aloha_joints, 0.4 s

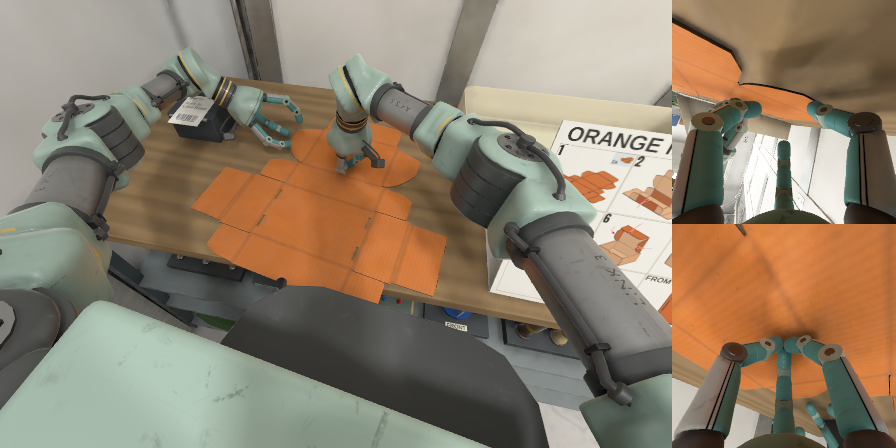R joints 80 -17 -87 43 -136 90 98, 597 168 857, 23 11 -97, -44 90 0, 3, tips 0 -10 146, 7 5 145, -10 6 147. L joints 70 46 -72 43 -75 87 25, 634 330 883, 24 -75 -62, 49 64 -58, 59, tips 0 38 147, 32 -18 146, -32 -19 146. Torso joints 340. Base. Head 19 55. Camera 91 25 1363, 54 18 -82, 32 -95 0
[1.217, 0.797, -1.264, 0.755, -1.303, 1.526, 0.430, 0.41, 0.000, 0.038, 0.147, 0.032, -0.018, 0.146, -0.032, -0.019, 0.146, 1.396, -0.290, -1.510, 0.754, -2.378, 1.567, 1.718, 0.02, 0.000, -0.010, 0.146, 0.007, 0.005, 0.145, -0.010, 0.006, 0.147, 0.340, 0.000, 0.000, 0.000, 0.325, 0.966]

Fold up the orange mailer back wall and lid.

[1.223, 0.782, -1.269, 0.719, -1.306, 1.543, 0.407, 0.42, 0.000, 0.038, 0.146, 0.033, -0.019, 0.146, -0.033, -0.019, 0.146, 1.378, -0.300, -1.510, 0.724, -2.374, 1.552, 1.707, 0.08, 0.000, -0.013, 0.148, 0.015, 0.007, 0.149, -0.010, 0.006, 0.147, 0.339, 0.000, 0.000, 0.000, 0.324, 0.965]
